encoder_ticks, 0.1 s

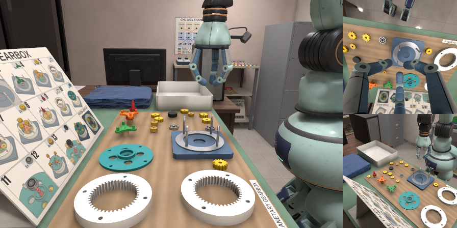R joints -21 -5 129 -3 48 -58, 295 114 183, 0 1 -100, 16 99 1, 26, tips 0 -27 144, 15 9 142, -15 9 142. Torso joints 270. Base. Camera 286 726 288, 18 -93 -31, -98 -19 1
1810,1996,3513,2009,2594,1391,26,0,-27,144,15,9,142,-15,9,142,270,0,0,2048

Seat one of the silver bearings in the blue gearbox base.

1848,2001,3538,2012,2568,1370,31,0,-30,146,26,15,146,-25,15,146,270,0,0,2048
